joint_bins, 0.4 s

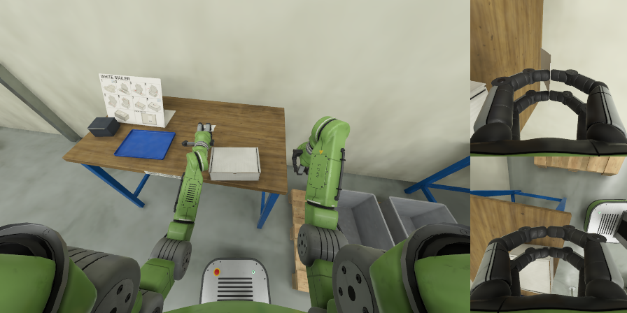R joints 12 -26 89 61 124 146 -68, 493 -272 171, 21 0 -98, -98 1 -21, 0, tips 18 -8 130, 18 5 130, -18 7 130, -18 -6 130. L joints -9 -14 44 80 155 41 4, 696 142 192, 97 0 -24, 24 0 97, 0, tips 19 7 130, 18 -4 130, -18 -5 130, -18 7 131. Torso joints 768. Base. Head 0 52. Camera 109 1 728, 61 0 -79, 0 -100 0

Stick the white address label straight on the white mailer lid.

115 152 113 115 128 124 142 0 128 128 128 128 128 128 128 128 128 128 128 128 115 121 132 134 108 145 138 0 128 128 128 128 128 128 128 128 128 128 128 128 128 128 128 128 128 128
